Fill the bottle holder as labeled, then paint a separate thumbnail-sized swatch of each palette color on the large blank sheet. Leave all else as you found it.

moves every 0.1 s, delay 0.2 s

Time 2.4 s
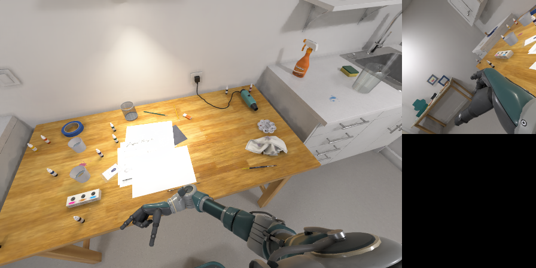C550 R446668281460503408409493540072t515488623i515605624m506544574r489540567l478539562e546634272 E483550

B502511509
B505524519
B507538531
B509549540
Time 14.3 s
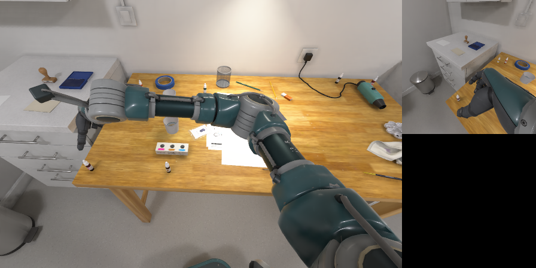C550 R414597330447581476459501591046t515503625i515585626m506543574r490540566l479539560e532577327 E483550

R485551513500500501500t500510500i500496500
R485549511500500501500t500501500i500496500
R485543508t500511499i501485498m500500498r500500498l500501498
R486536503500501501500t500500499i500499500m500500501r499500500l500501500e487516491
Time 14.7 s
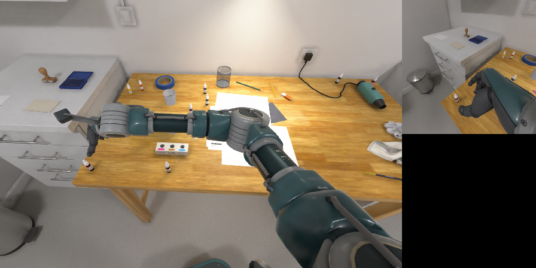C550 R409617336446581475459501591035t515512625i515580626m506543574r490540566l479539560e528586323 E483550

R487527500t500502499m500500501e488510493
R489520498t500498500m500500501r500500501l500500501
R491514497
R493511496
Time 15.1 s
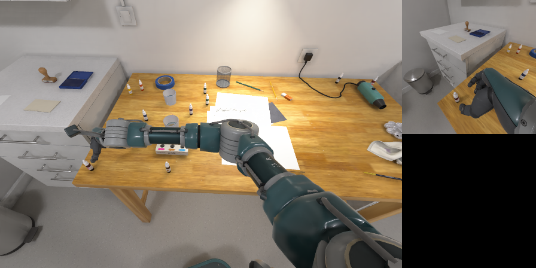C550 R403629337445580475460501591032t515514624i515578626m506543574r490540566l479540560e524591320 E483550

hold
hold
hold
hold
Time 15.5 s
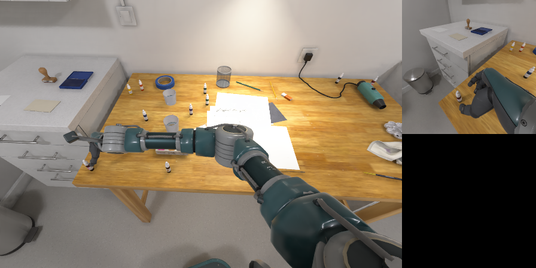C550 R402632336445580476460500592032t515514624i515579626m506543574r490540566l479539560e522593319 E483550

R500500499
hold
R500500500
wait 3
R495506497t500504500i500497500
R491513495t500506500i500495500
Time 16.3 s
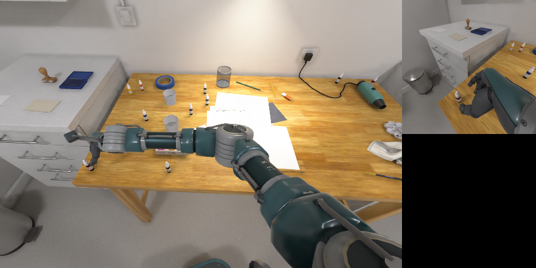C550 R402632336445580476460500592032t515514624i515579626m506543574r490540566l479539560e522593319 E483550

R487519493t500506500i500495500
R487519494t500505500i500494500
R488516494t500504500i500494500
R491512495t500504500i500494500
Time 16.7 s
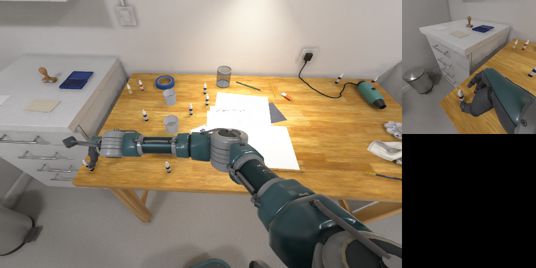C550 R397639334445580475460501592022t515521624i515572626m506543574r490540566l479539560e517596316 E483550

R494509496501500501500t500504500i500494500
R496506497t500504500i500494500
R498503499t500504500i500494500
Rt500504500i500494500
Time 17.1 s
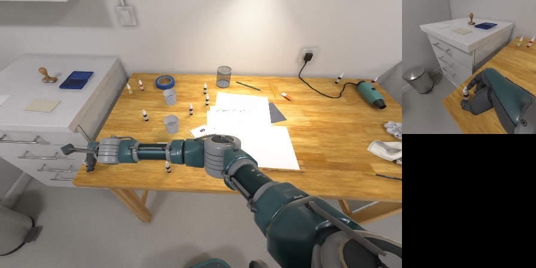C550 R394643333445580476460499591014t515525624i515565626m506543574r490540566l479539560e514598313 E483550

Rt500505500i501494500
Rt500505500i501493500
Rt500505500i501493500
Rt500501499i500497499
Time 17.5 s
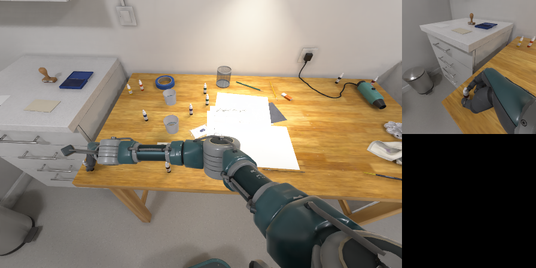C550 R394643333445580476460499592006t515530625i516559626m506543574r490540566l479539560e514598313 E483550

Rt500505498i501494497m500500499r500500499l500500499
Rt500510497i501490496m500500497r500500497l500500497
Rt501513497i502489496l501500497
Rm500500497r500500497
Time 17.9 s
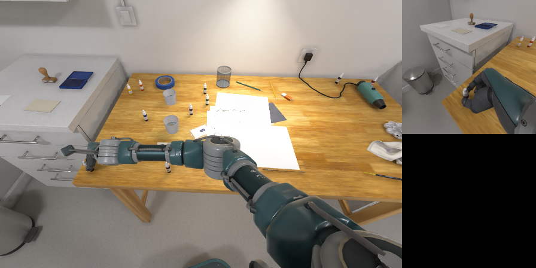C550 R394643333445580476460499592005t515530624i516557625m506543573r490540565l478539559e514598313 E483550

Rm500500497r500500497l501501498
Ri501489496m500500497r500500497l501500498
Rm500500497r500500497l500500498
R500496499m500500497r500500497l500500498
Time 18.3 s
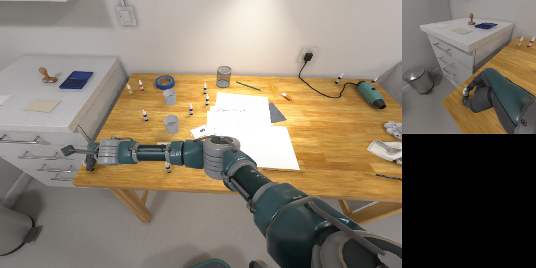C550 R394643333445580476460499592004t515531624i516557625m506544569r490540561l479540555e514598313 E483550

R500489499
R503483500m500500497r500501497l500501498e503489508
R508480502e508488510
R518482506500501499500
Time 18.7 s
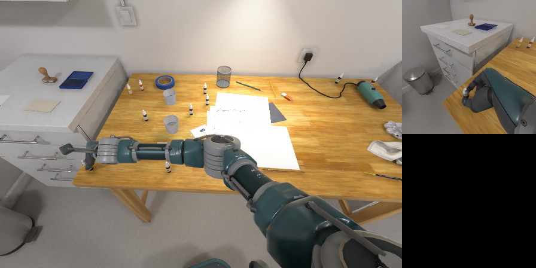C550 R395639333445580476460500592004t515531624i516557625m506544566r491540558l479540553e515596314 E483550

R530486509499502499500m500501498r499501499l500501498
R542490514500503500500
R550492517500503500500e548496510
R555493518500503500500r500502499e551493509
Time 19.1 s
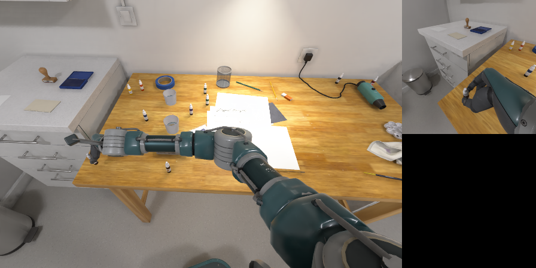C550 R408633338444580478463500593005t515531624i516557625m506545563r490541556l478542551e526595318 E483550

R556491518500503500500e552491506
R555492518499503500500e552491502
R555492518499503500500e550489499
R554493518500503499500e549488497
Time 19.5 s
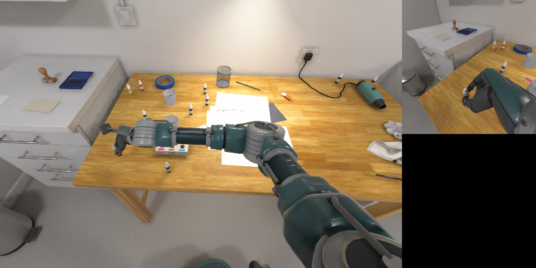C550 R431630347443580480467500595005t515531624i516557625m506545563r490543556l478542551e547592321 E483550

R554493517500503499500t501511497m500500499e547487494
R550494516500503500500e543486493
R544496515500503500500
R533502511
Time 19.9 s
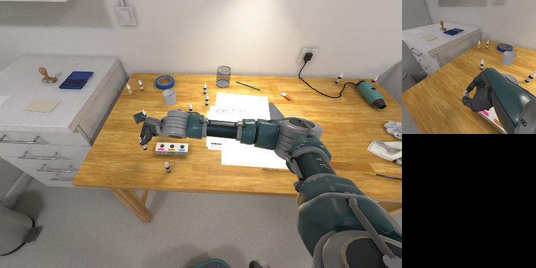C550 R450628353442580483471500596002t515533624i516555625m506545563r490543556l478542551e566587319 E483550

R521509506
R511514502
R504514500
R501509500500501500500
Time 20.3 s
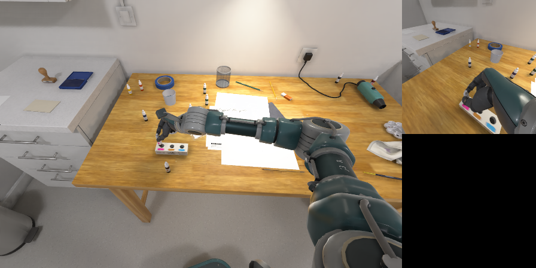C550 R460630357442580483473500596003t515532624i516556625m506545562r490543556l478542551e574585316 E483550

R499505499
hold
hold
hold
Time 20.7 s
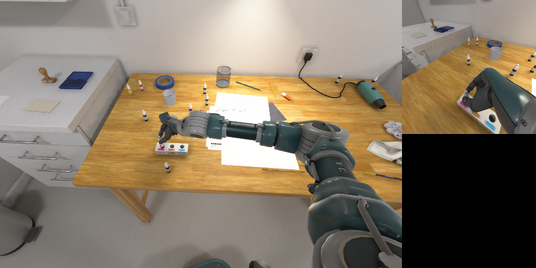C550 R460633357442580484473500596003t515532624i516556625m506545562r490543556l478542551e574587315 E483550

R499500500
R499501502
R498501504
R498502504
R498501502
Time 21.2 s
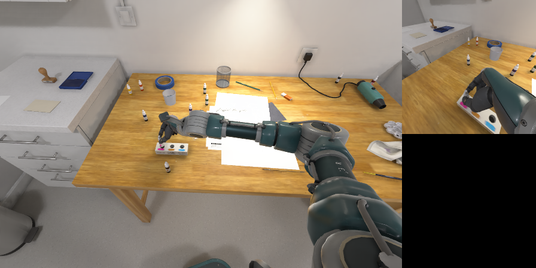C550 R460633358442580484473500596003t515532624i516556625m506545562r490543556l478542551e573587316 E483550

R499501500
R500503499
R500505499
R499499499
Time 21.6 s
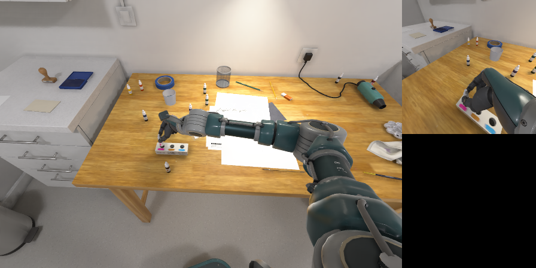C550 R459633359442580484473501596003t517532624i516556625m506545562r490543556l478542551e572587316 E483550

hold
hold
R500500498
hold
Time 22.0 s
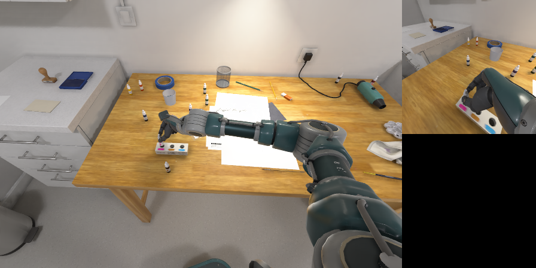C550 R459633359442580484473501596003t516533624i516556625m506545562r490543556l478542551e572587316 E483550

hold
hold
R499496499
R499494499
